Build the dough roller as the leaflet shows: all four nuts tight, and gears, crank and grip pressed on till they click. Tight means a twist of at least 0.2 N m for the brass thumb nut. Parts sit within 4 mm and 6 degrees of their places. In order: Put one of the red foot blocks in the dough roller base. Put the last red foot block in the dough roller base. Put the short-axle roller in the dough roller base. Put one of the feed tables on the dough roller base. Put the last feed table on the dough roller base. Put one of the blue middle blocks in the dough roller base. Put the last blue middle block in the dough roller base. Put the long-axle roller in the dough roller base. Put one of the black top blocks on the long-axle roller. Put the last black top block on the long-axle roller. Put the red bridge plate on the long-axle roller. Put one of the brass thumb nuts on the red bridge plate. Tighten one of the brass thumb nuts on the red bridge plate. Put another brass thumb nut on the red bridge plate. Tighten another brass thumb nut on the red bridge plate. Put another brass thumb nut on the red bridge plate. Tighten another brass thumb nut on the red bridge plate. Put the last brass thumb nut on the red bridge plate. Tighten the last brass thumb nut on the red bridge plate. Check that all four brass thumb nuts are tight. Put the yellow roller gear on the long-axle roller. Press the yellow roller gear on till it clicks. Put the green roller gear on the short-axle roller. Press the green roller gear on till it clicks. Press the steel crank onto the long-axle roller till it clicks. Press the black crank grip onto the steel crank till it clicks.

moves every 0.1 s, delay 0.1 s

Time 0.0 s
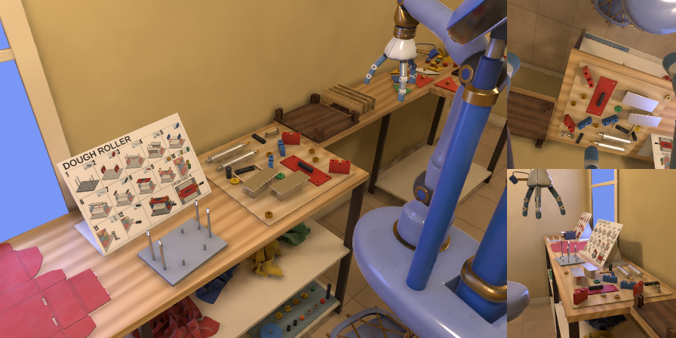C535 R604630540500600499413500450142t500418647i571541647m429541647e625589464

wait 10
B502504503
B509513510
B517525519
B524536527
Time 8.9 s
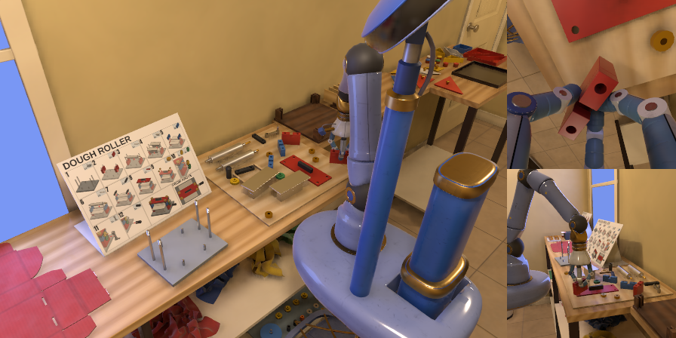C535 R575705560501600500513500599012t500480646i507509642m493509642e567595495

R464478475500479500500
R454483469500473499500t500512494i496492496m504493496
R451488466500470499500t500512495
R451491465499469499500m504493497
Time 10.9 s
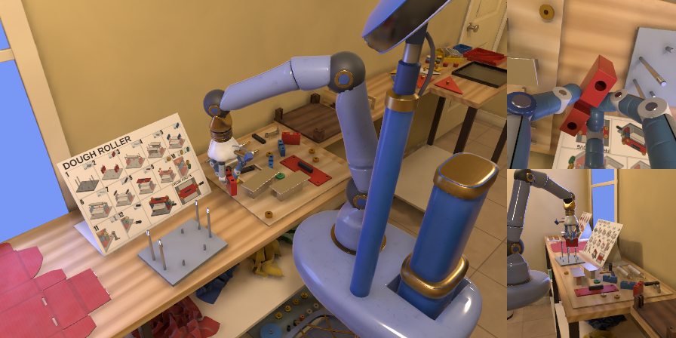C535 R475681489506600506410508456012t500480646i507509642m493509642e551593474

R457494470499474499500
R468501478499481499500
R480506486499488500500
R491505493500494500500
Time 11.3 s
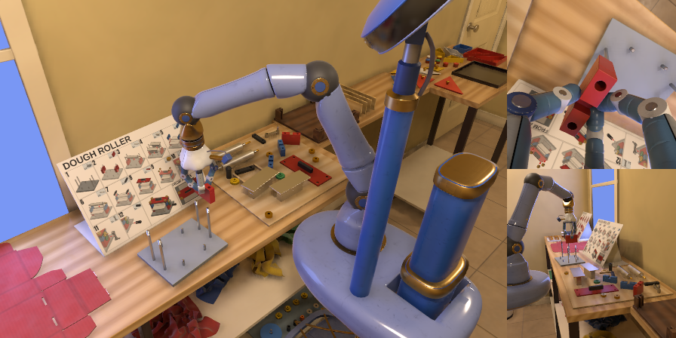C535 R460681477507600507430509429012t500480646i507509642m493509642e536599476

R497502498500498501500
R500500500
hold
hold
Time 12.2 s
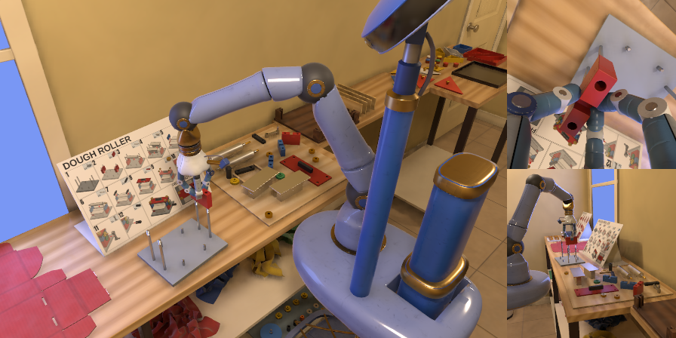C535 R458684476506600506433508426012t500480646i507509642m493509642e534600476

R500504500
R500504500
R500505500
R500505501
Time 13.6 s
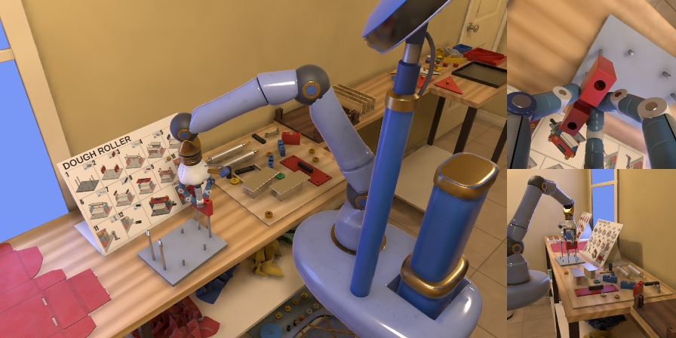C535 R458691476506600505433508426012t500479646i507509642m493509642e532602477

R500518500
R500527500m501495498
R501533500
R501536500
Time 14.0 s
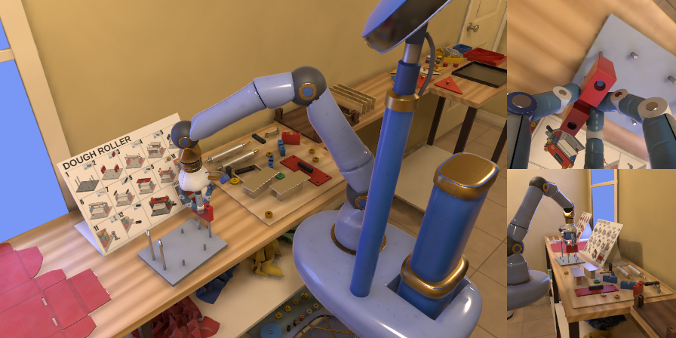C535 R458698476506600505433508427013t500479646i507509642m493509642e529603478

R500534500
R500527500
R500519500t500511495i498494498m502494498
R501509500
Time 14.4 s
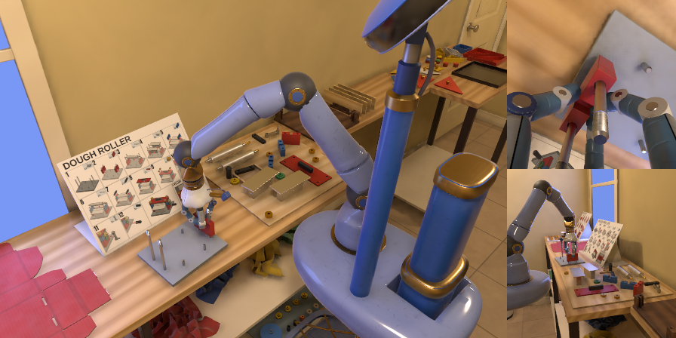C535 R458712476507600505433508426013t500479646i507509642m493509642e524607479

hold
Ri497494498
Rt500511495i497493497m503494497
Ri497494497
Rt500506497i502497500m498497500
Rt500497499i512503503m489503503
Rt500491500i518507504m482507504
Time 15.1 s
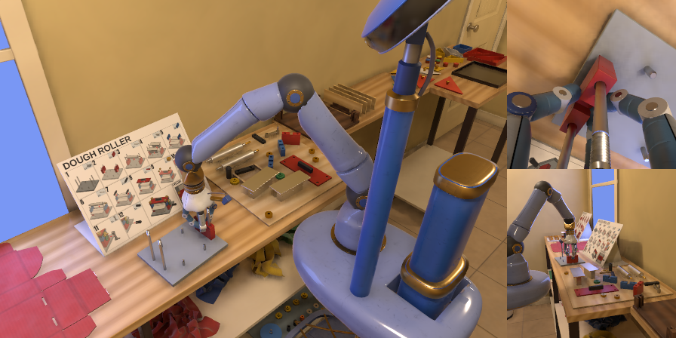C535 R458715476506600505433508426013t500480646i507509642m493509642e523608479

Rt500490501i519507504m482507504
R500500500i512504503m488504503
Rt500497500i505501501m495501501
hold
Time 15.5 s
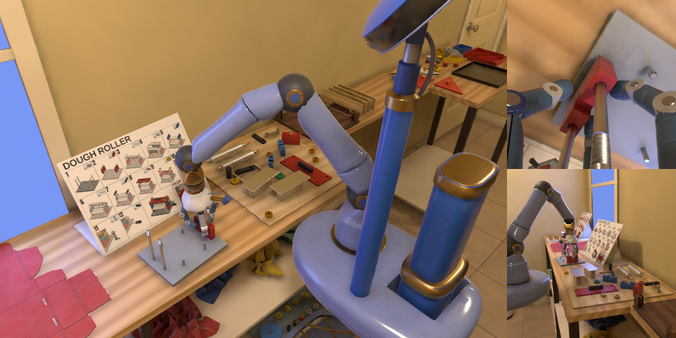C535 R459715476506600505433508426044t500470647i525515646m475515646e523608479

R500498500
R500488500
R500476500t500501500
R500460500
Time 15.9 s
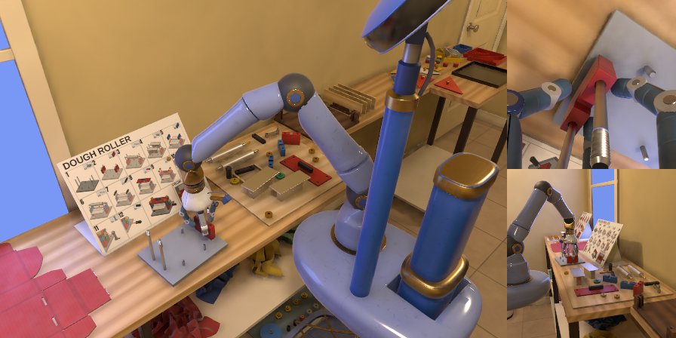C535 R458713476506600505433508426045t500469646i527515647m473515647e524607479

R500451500
R500452500
R500461500
R500477501
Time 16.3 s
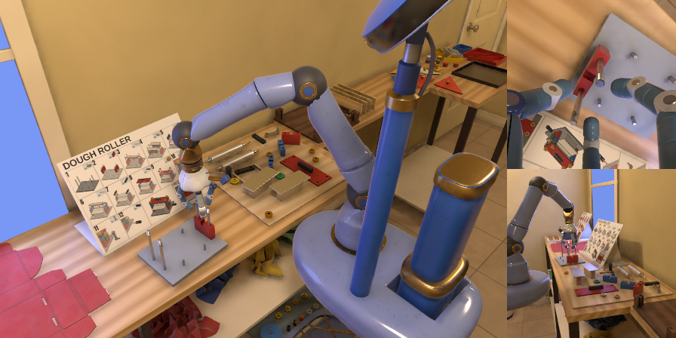C535 R458695476506600505433508426045t500470646i527515647m473515646e531602477

hold
R500499500
hold
R501500501t500499500i501501500
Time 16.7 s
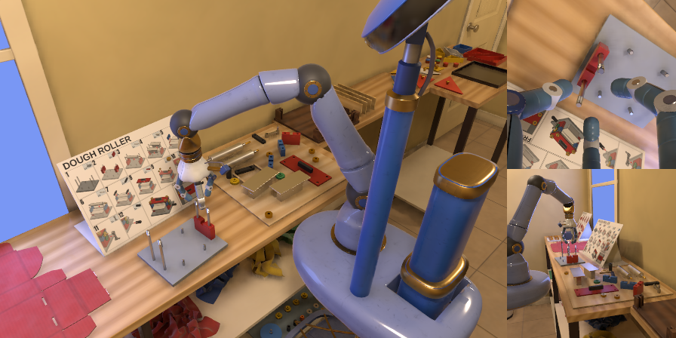C535 R458689476506600505433508426045t500470646i527515647m473515646e532601477

R506501510500505501500
R512502521500511501500
R520504535501518501500
R526506545501524502500
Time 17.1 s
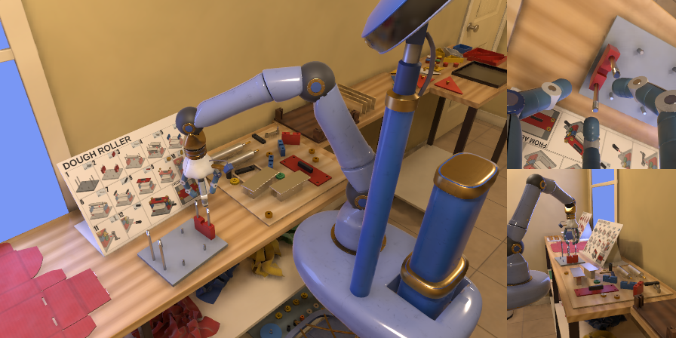C535 R462690482506600505425507434046t500469646i527516647m473515646e535600478

R530506552501528502500
R532506554501529502500
R532506554501529501500
R532506554501528501500
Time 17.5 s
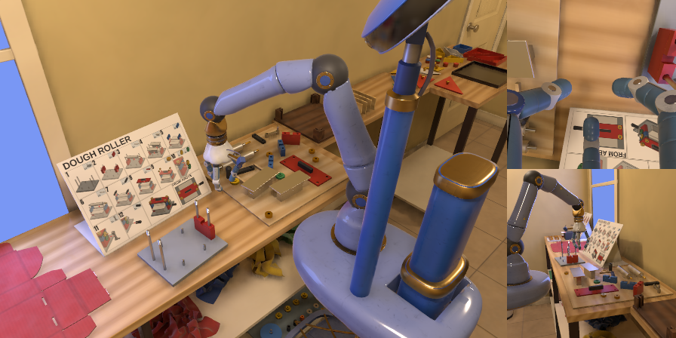C535 R474693504504600504405505470046t500469646i527516647m473515646e543597481

R532506554501529502500
R531507554501529502500
R532507554501529501500
R531506554501529501500
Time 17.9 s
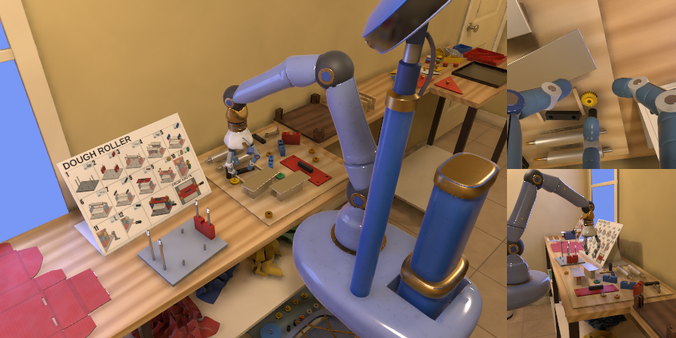C535 R488695528503600503401503513046t500469646i527516647m473515646e547596485

R531506554501528501500
R531507554501528501500
R532507555501529501500
R532506553501529501500
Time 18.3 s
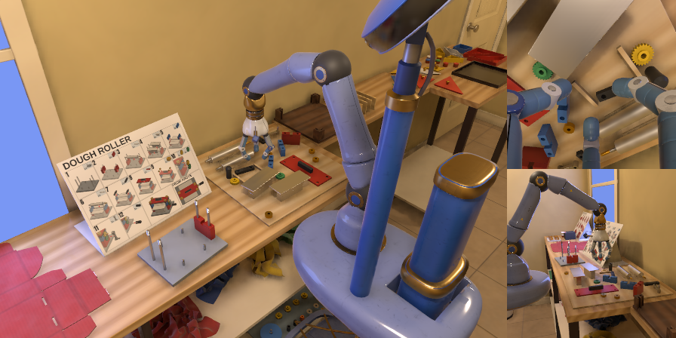C535 R501698551503600502415501553046t500469646i527516647m473515646e547599494

R532506554501529501500
R532507554501529501500
R532507555501529502500
R532507554501529502500
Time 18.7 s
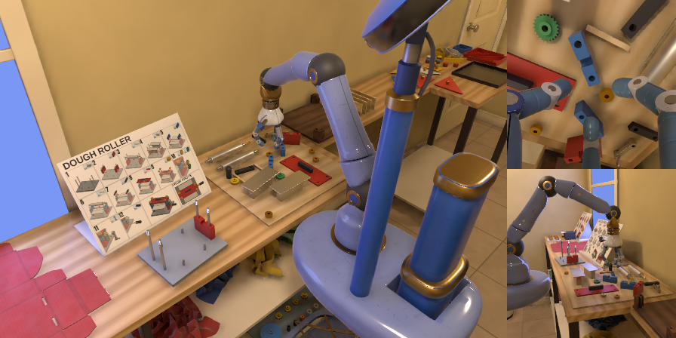C535 R514701575502600501446500584046t500469646i527516647m473515646e546605505

R532507554500529501500
R531506553500528501500
R529506551501527501500
R526506546501524501500
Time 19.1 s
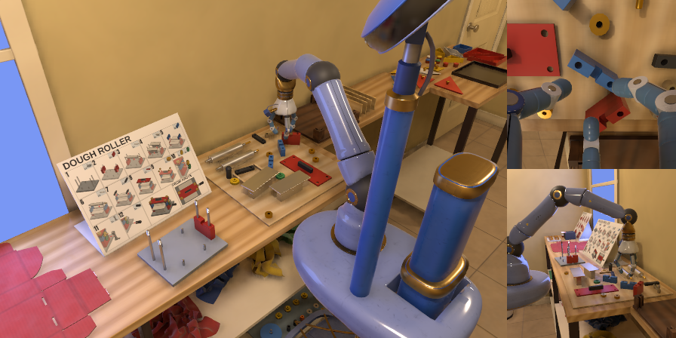C535 R527704598500600499486501599046t500469646i527516647m473515646e547616521

R519505535501518500500
R513503524501512500500
R506501511501506500500
hold
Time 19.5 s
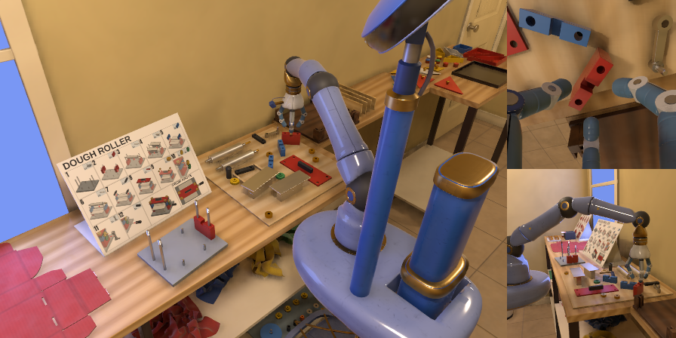C535 R535706611500600499510501599046t500469646i527516647m473515646e549629532

hold
hold
R500508500
R500516500
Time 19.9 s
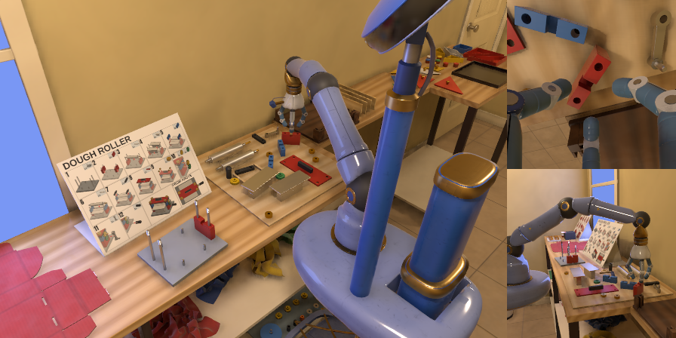C535 R535706612500600500511500599046t500469646i527516647m473515646e550629533

R499520500500500501500
R499520500
R500517500
R500513499
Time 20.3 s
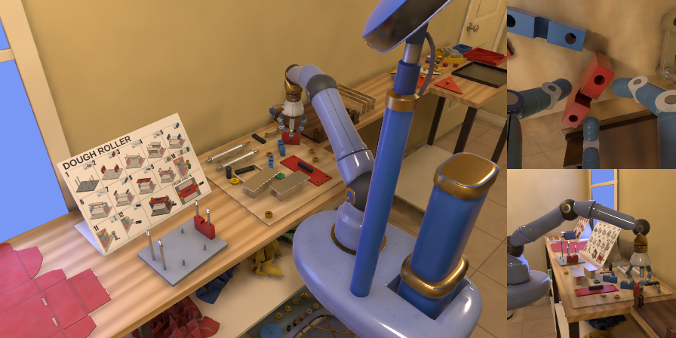C535 R535715612500600500511500599046t500469646i527516647m473515646e549631534

R500507499
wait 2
Rt500502500i497498500m502499500
Rt500507500i493496500m507496500
Rt500511500i489494500m510494500
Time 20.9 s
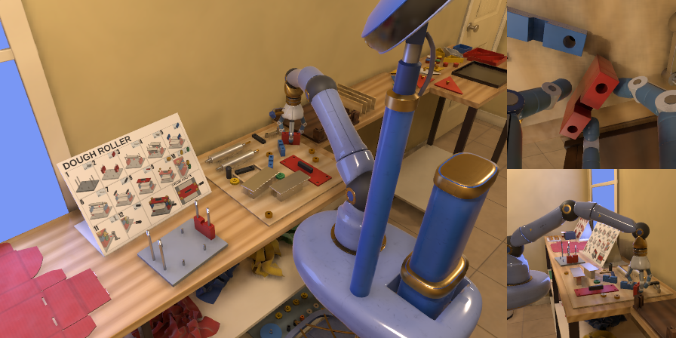C535 R535717611499600500511500599045t500470646i527516647m474515646e549632534

Rt500501500i497498499m502499499
Rt500506498i490494496m509495496
Rt500504500i497498500m503498500
Rt500504499i495497499m505498499
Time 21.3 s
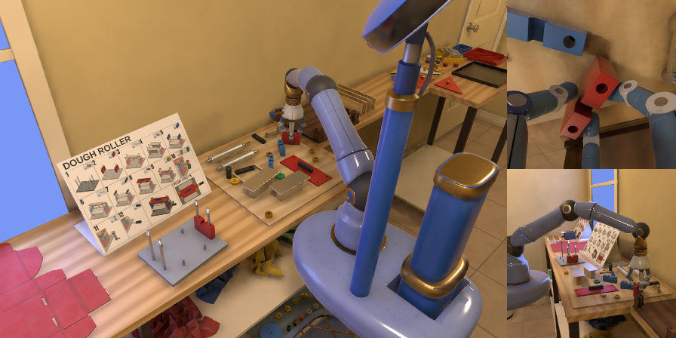C535 R535717611499600500511500599028t500476646i518511646m481511645e549632534

Rt500508496i490494495m509494495
Rt500514493i483489490m516490490
Ri486490491
R500498500t500516493i491490494m509491495
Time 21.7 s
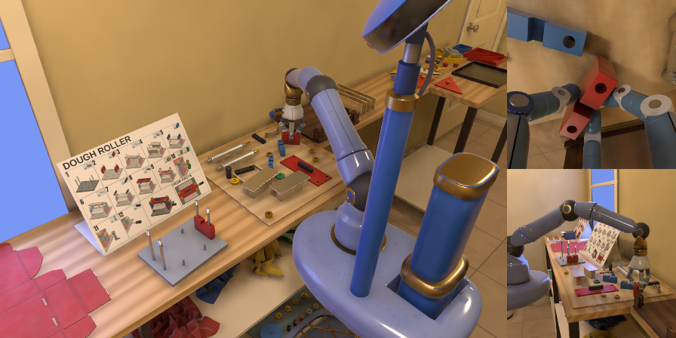C535 R535717611499600500511500599016t500479645i510508643m489508643e549632534

R500491500i496490496m504491497
R500483500m503490497
R500479500i496489496m503489497
R500480500
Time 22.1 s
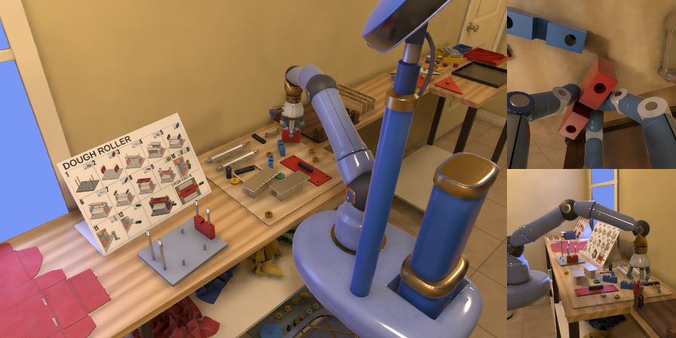C535 R535714611499600500511500599012t500479645i507508642m493508642e549631534

R501488500i497488495m502488496
hold
R500499500t500516493i499488496m501489497
hold
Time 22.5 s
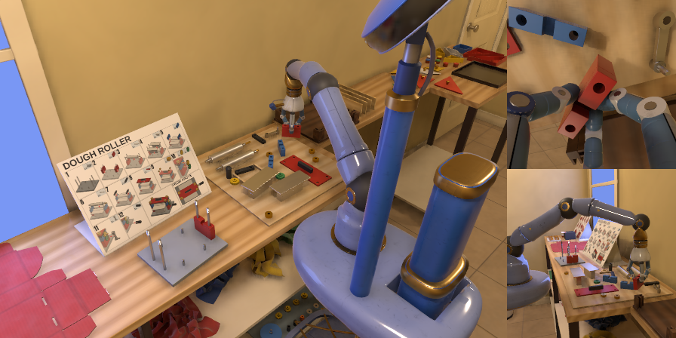C535 R535709612499600500511500599012t500479646i507507642m493507642e550630533

R499498499i500488496m499489497
R498487496t500515493i493493494m507493494
R494476490500501500500
R484473475500503500500t500514494i493493495m506494495e489474476
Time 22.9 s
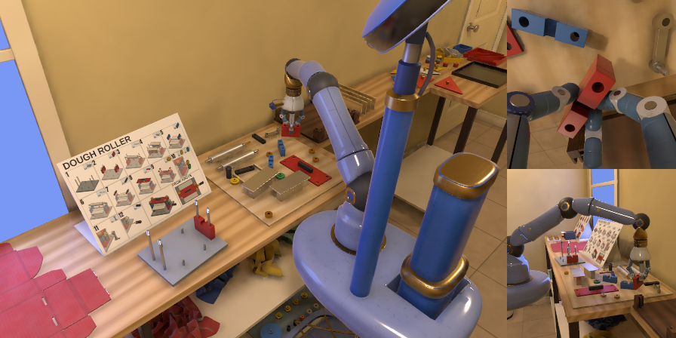C535 R534707611499600500511500599012t500478646i508507642m493507642e550628532

R474477460500505500500t500514494m506493495
R468481451499505500500t500515493i492492494m507492494
R467486448499506500500
R466489447499506500500
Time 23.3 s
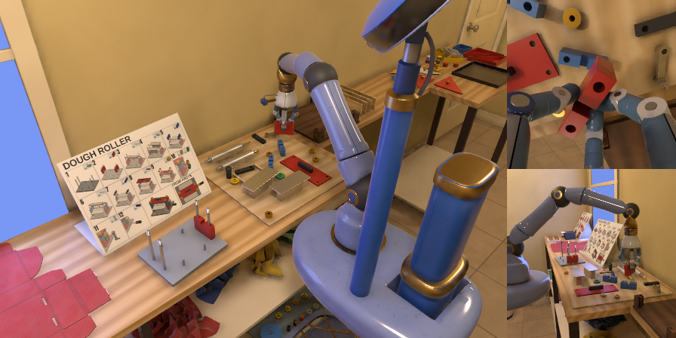C535 R525697596499600501516500599012t500479646i507508642m493508642e545615519

R466489447498506500500m507492495
R466488446498506500500
R465488446498506501500
R465488446498506501500
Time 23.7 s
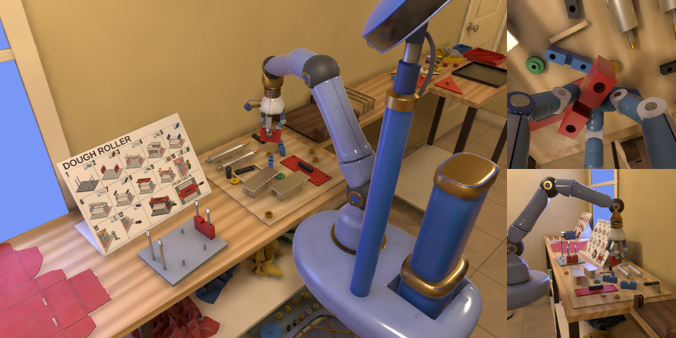C535 R511692573499600500525500597012t500479646i507508642m493508642e543604502

R465489446498506500500
R465490446498506500500
R465490447499505500500
R465490447499506500500
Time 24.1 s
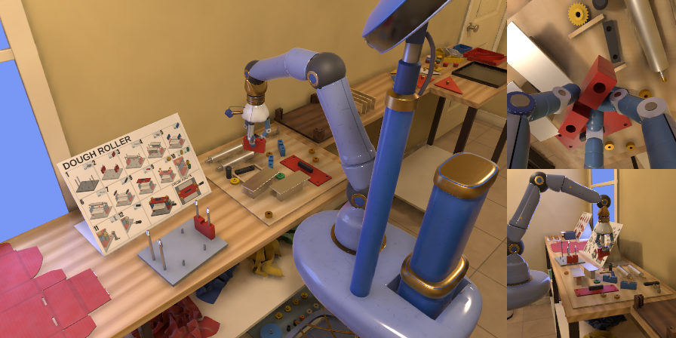C535 R496687550499600499534502594012t500479646i507508642m494508642e543599489

R465492446498506500500
R466493447498506501500
R466494447499506501500
R466495447499505500500
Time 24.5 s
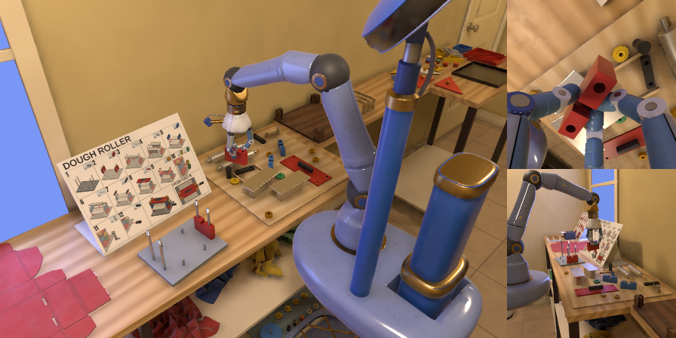C535 R482684527498600498542503591012t500479646i507508642m494508642e543596480

R465496446498505500500
R465497446498506501500
R465498446499506501500
R465499446499506500500
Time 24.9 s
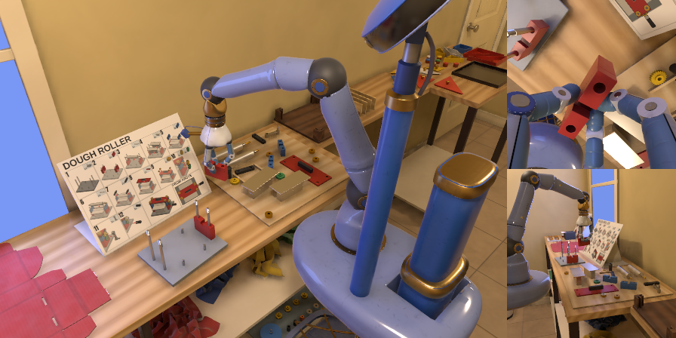C535 R467682504498600497550504587012t500479646i507508642m493508642e540597474

R465499447499506500500
R465498446498506501500
R466498446498505501500
R466498447499506501500
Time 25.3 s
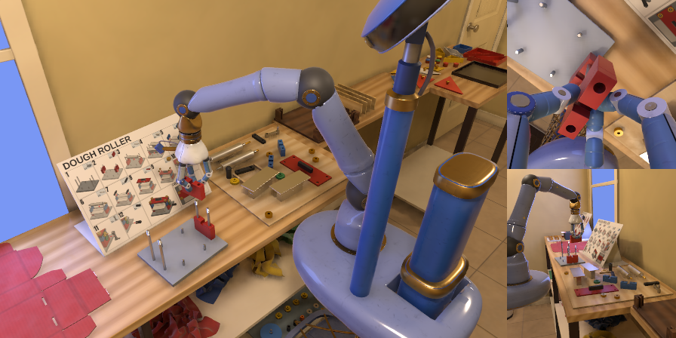C535 R452682480498600496557504582012t500479646i507508642m494508642e532601467

R465499447499506501500
R468499449499505501500
R470500454499505501500
R477505465499504501500
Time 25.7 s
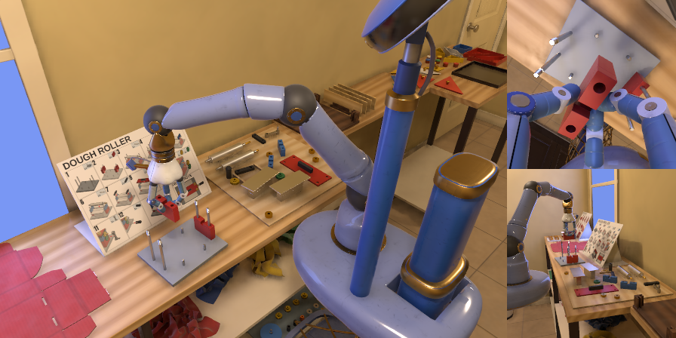C535 R438681457498600495564505577012t500479646i507508642m494508642e521608460

R486509478
R494507491499501500500
hold
hold
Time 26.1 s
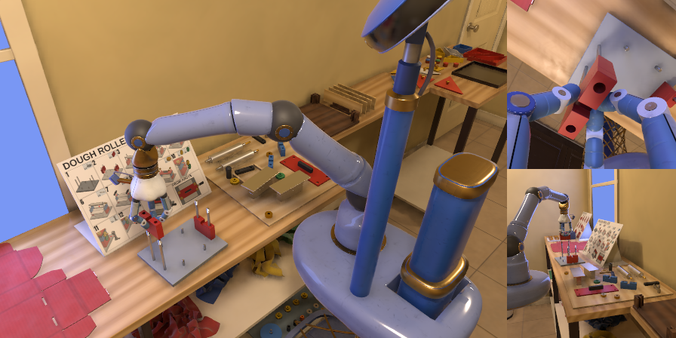C535 R432684446497600495567506574012t500479646i507508642m494508642e514615456

R500499500500500501500
R500499500
hold
hold
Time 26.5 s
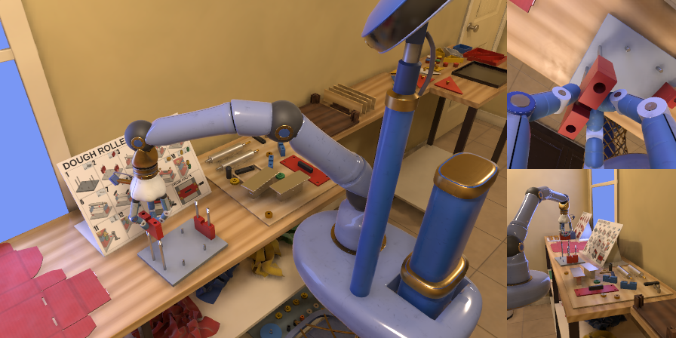C535 R431684446497600494567506574012t500479646i507508642m494508642e515615456

hold
R501500500
R501501499500500501500
R501503499
R501505500
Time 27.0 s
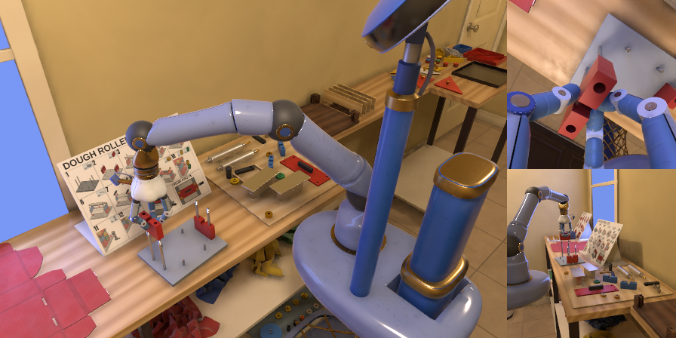C535 R432685446496600494567507574012t500479646i507508642m494508642e515614455

R501505500
R500504500
R500505500
R500506501
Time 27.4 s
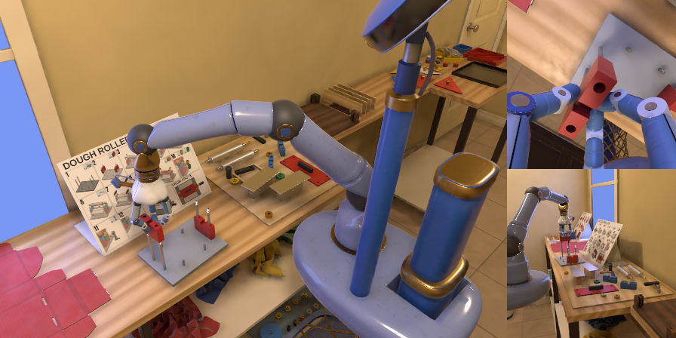C535 R432687446496600494567507574012t500479646i507508642m494508642e515614455

R500507501
R501508500
R500508500
R500507500
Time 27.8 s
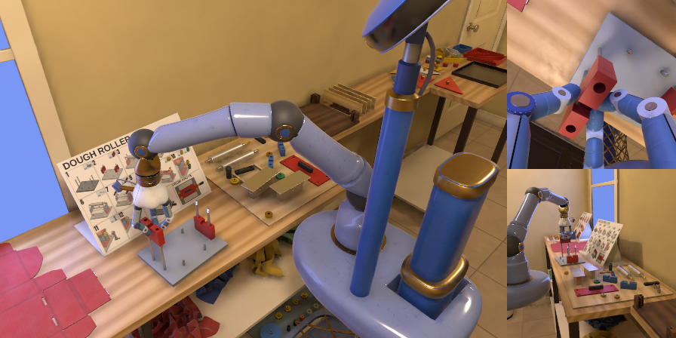C535 R432690446496600494567507574012t500479646i507508642m494508642e515614455

R500505500
hold
hold
hold
R501509500
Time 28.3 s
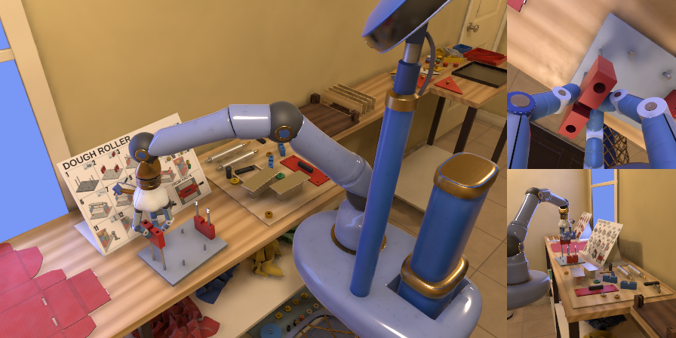C535 R432692446496600494567507574012t500479646i507508642m494508642e514615455

R501519500
R500528500
R500533501
R500535501
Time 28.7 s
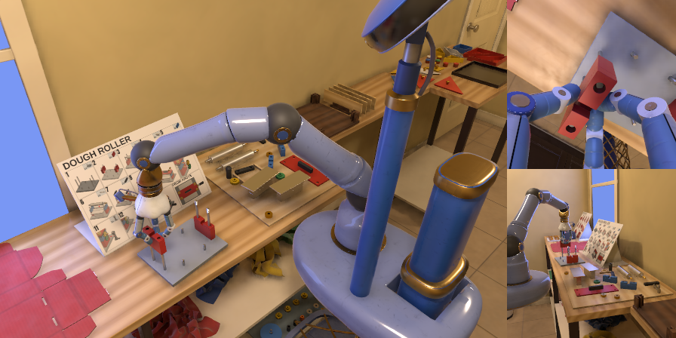C535 R432700446496600494567507574012t500479646i507508642m494508642e513616455

R501534500
R501527500
R501519500
R501509500
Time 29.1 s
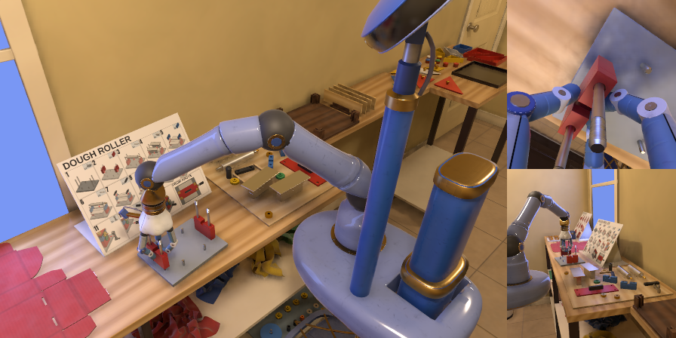C535 R432714446496600494567507574012t500479646i506508642m493508642e510620454

R500502500
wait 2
R500500501t500508497i496495497m504496497
R501500501t500499500i499500500m501500500
R502500502i501501500m499500500
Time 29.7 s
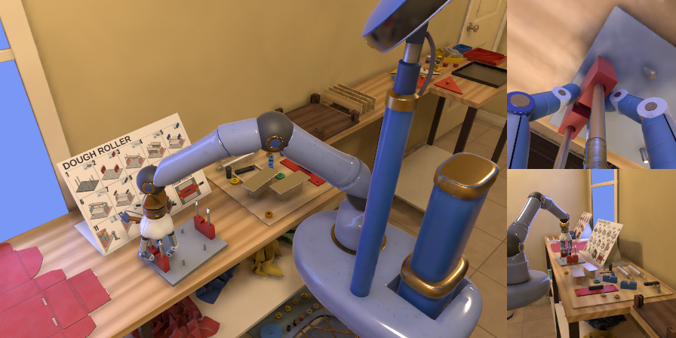C535 R432716446496600494567507574012t500479646i506508642m493508642e509621454

R503500503t500499500i502501500m498501500
R503500504t500499500i502501500m498501500
R503501504t500499499i502501500m497502500
R503501503t500494499i512505502m488505502
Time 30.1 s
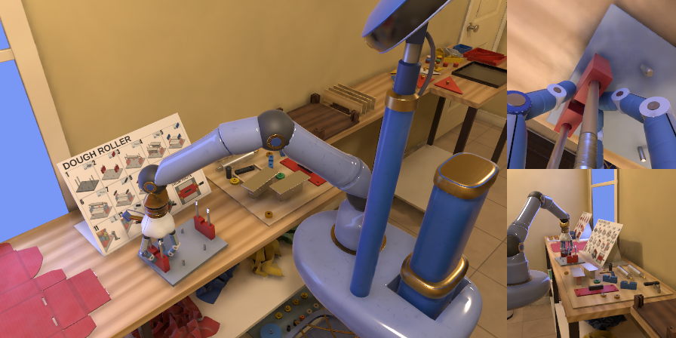C535 R433716447496600494567507574018t500473647i508509642m491509642e510620455

R502500502t500494499i514505503m486505503
R500498500t500495499i513505503m487504503
R498495498t500497500i509503503m492503503
R498485497t500501501
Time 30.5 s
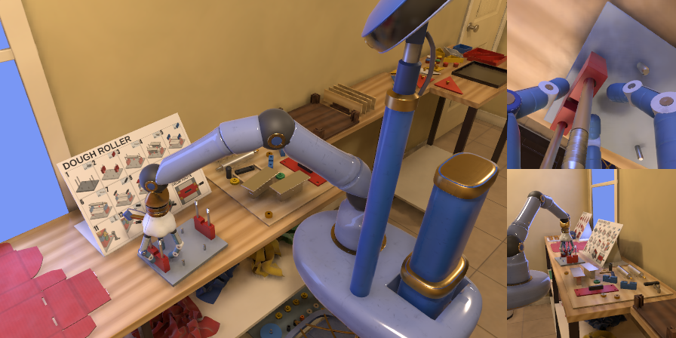C535 R433716448496600494567507574041t500466646i522514645m478514645e510619455

R499472498t500504501m497501501
R499459499
R499452499i501500500
R499456499
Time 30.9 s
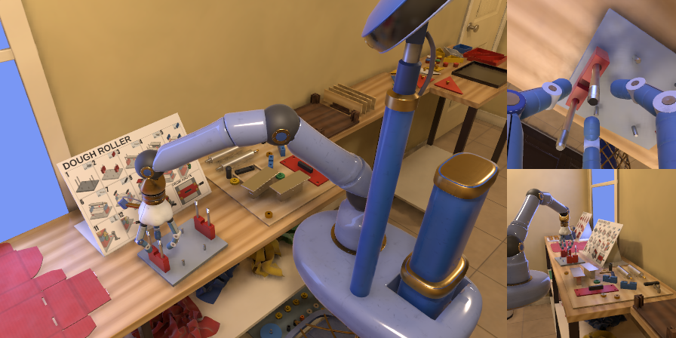C535 R432702447496600494567507574044t500470647i525515647m474515647e513617455

R500465500
R500480500
hold
hold
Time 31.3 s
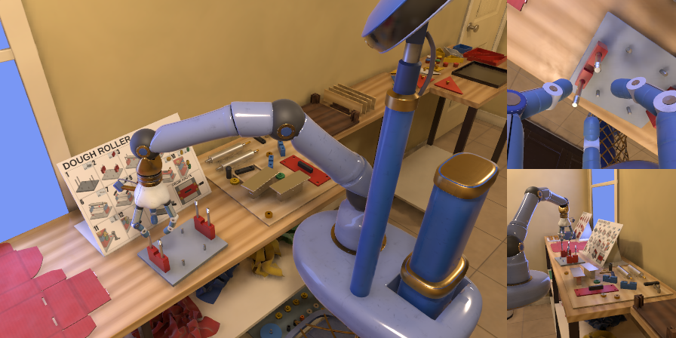C535 R432690447496600494567507574044t500470647i526515647m474515647e515614455

hold
R505499510500497500500t500497500i502501500m498501500
R512498522500493500500t500492500i507504500m493504500
R520497536501488500500t500491500i508504500m492504500
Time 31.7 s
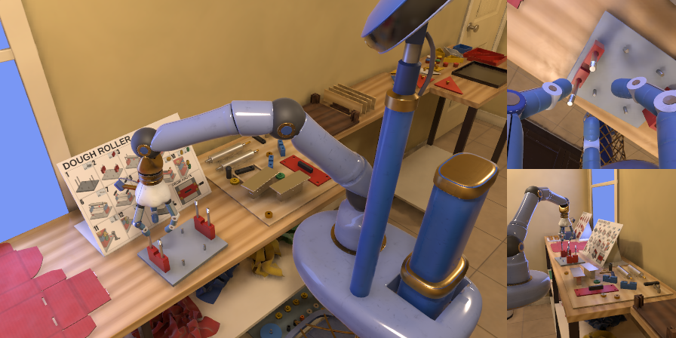C535 R434690449496600494565507576047t500468647i527516647m473516647e516613456

R525496545502484500500
R528495551502481500500
R530495554502480500500
R530496555502480500500
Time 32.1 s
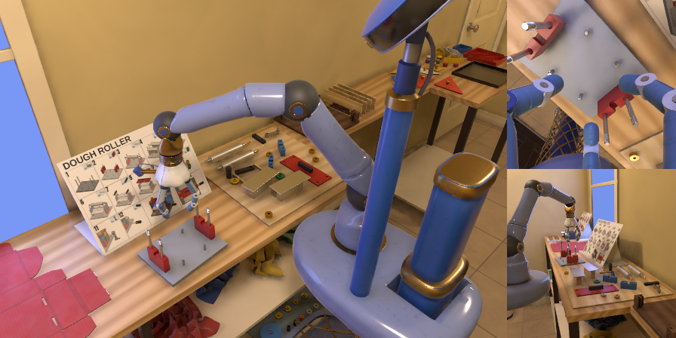C535 R444688469496600495544506590063t500460647i534519647m466519647e524606464

R530497555502480500500
R528499555501481499500
R526502556501481499500
R524505557502481499500
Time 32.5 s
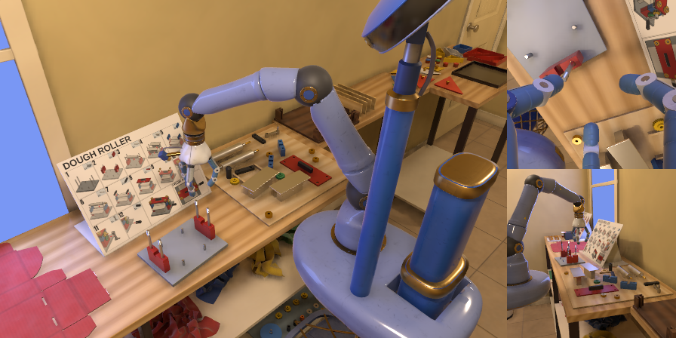C535 R456687493497600496516505599063t500460647i534520647m466520647e532601473

R523508558502481500500
R521511558502481500500
R519513558502482499500
R516516558502482499500
